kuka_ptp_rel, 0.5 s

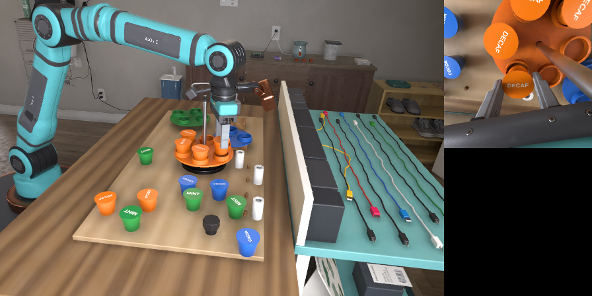R joints 23 23 75 0 82 -38, 822 -329 108, 0 0 -100, -26 97 0, 46. Camera 820 -1137 492, 0 89 -45, 100 2 4

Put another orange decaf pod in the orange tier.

PTP_REL {A1 0.01, A2 0.17, A3 0.91, A4 0.02, A5 -0.94, A6 0.48}
GRIP(53.3)
